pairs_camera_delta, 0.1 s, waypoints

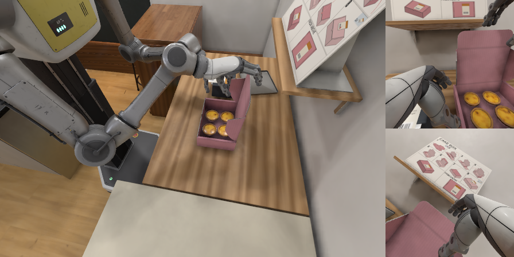R 160 -143 578, 59 47 66, 81 -35 -47, 84, tips 10 1 134, 25 101 135, 6 101 135, -11 102 131. L 116 -182 802, 16 93 33, -98 12 14, 79, tips 11 -3 134, 25 -99 136, 6 -98 135, -11 -99 131. Base. Camera 1478, -3 -58 -81

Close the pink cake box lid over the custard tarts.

R: position x=+8 y=+0 z=+20 rotation rx=+0.1 ry=+0.4 rz=+0.3 grip=+1 thumb thumb_x=+0 thumb_y=+0 thumb_z=+0 index index_x=+0 index_y=+0 index_z=+0 middle middle_x=+0 middle_y=+0 middle_z=+0 ring ring_x=+0 ring_y=+0 ring_z=+0 | L: position x=+2 y=+10 z=+1 rotation rx=-3.1 ry=-3.9 rz=-3.2 grip=-1 thumb thumb_x=+0 thumb_y=-1 thumb_z=+0 index index_x=+0 index_y=+0 index_z=+0 middle middle_x=+0 middle_y=+0 middle_z=+0 ring ring_x=+0 ring_y=+0 ring_z=+0 | base forward=+1 left=+0 turn_left=+0.0
